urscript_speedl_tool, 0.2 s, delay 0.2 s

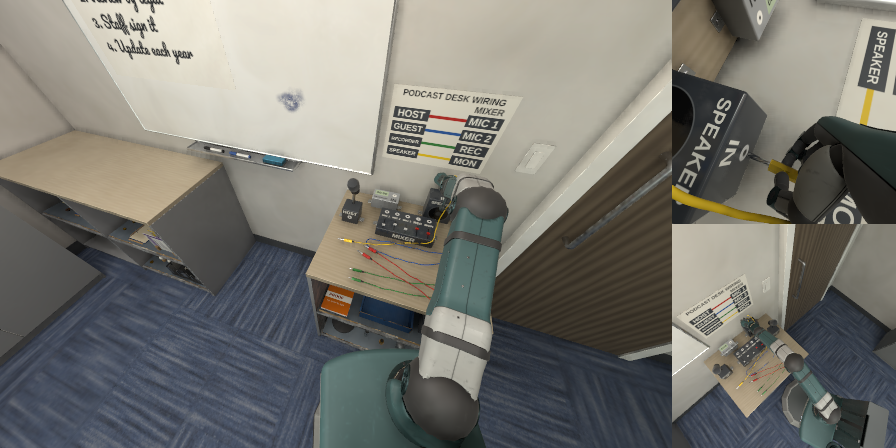R 505 611 793, 77 52 38, -45 0 90, 1, tips 18 36 105, 18 59 107, 6 45 63. Base. Camera 790, 0 74 68, 100 0 0

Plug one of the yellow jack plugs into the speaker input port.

speedl(in_tool([0.008, -0.016, -0.021, 0.00, 0.00, 0.00]), a=5)
rq_move(255)
set_thumb([0.000, 0.000, 0.000])
set_index([0.000, 0.000, 0.000])
set_middle([0.000, 0.000, 0.000])
set_base([0.000, 0.000, 0.00])
